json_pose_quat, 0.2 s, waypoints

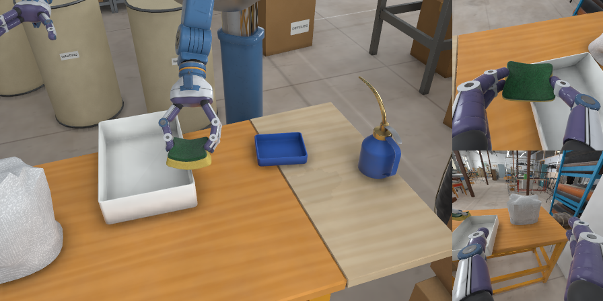R 630 -234 1125, 84 51 -18, 53 -84 9, 126, tips 0 -75 146, 12 74 147, -12 74 147. L 683 281 985, 69 33 -65, 42 -91 0, 67, tips 0 44 146, 12 -38 147, -12 -42 147. Camera 1258 711 1537, -67 -40 -63, -48 88 -5
{"right": {"position": [0.630, -0.234, 1.125], "rotation": [0.144, -0.729, -0.240, -0.624], "gripper": 0.126, "thumb": [0.000, -0.075, 0.146], "index": [0.012, 0.074, 0.147], "middle": [-0.012, 0.074, 0.147]}, "left": {"position": [0.683, 0.281, 0.985], "rotation": [0.092, -0.886, -0.197, -0.410], "gripper": 0.067, "thumb": [0.000, 0.044, 0.146], "index": [0.012, -0.038, 0.147], "middle": [-0.012, -0.042, 0.147]}}

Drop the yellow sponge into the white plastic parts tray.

{"right": {"position": [0.629, -0.233, 1.124]}, "left": {"rotation": [0.092, -0.886, -0.196, -0.410], "gripper": 0.052, "thumb": [0.000, 0.040, 0.145], "index": [0.012, -0.036, 0.147], "middle": [-0.012, -0.037, 0.147]}}
